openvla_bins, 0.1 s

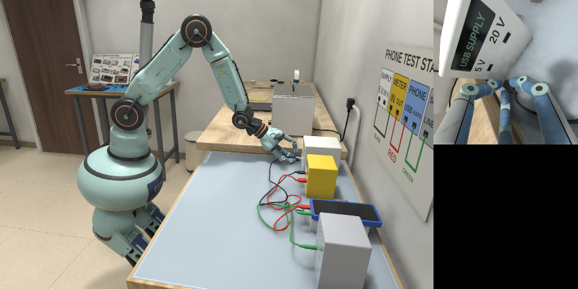R 299 46 1113, 79 60 10, -59 70 40, 16, tips 0 -15 146, 15 7 148, -14 7 147. Base. Camera 489, -2 -93 -38

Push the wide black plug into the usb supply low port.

128 128 128 128 128 128 20 128 128 128 127 129 128 129 128 128 128 128 128
